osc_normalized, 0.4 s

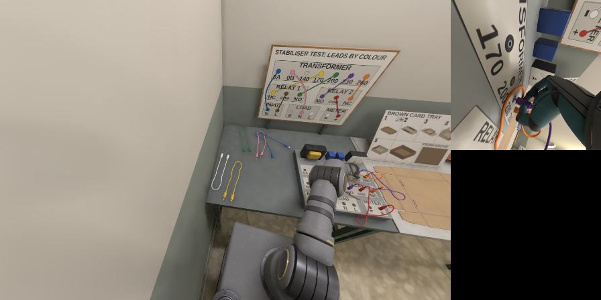R 598 -401 63, -9 -81 -57, 99 -10 0, 2, tips 14 28 90, 15 47 92, 6 38 53. Base. Camera 14 178 764, 62 17 -77, 26 -97 0

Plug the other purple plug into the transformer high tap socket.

[0.000, 0.006, -0.047, 0.000, 0.000, 0.000, 1.00, 0.000, 0.000, 0.000, 0.004, -0.008, 0.000, 0.000, 0.000, 0.000, 0.000, 0.000, 0.000]
